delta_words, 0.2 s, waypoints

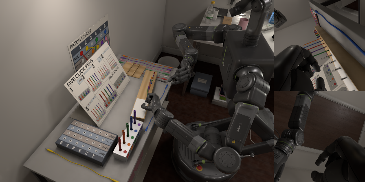R 178 681 765, -87 22 -44, 37 -28 -88, 4, tips 15 33 124, 16 61 125, 6 43 75, -10 40 66, -21 39 60. L 40 838 768, -78 35 51, -55 0 -83, 4, tips 17 -33 106, 18 -61 108, 7 -43 74, -10 -40 66, -21 -39 60. Base. Camera 1695, 0 70 71, 100 0 0

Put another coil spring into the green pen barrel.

R right 0 open 1t500500500i500500500m500500500r500500500l500501499 L down 1 tipaway 0 open 1t500500500i500500500m500500500r500500500l500500500 B500500500
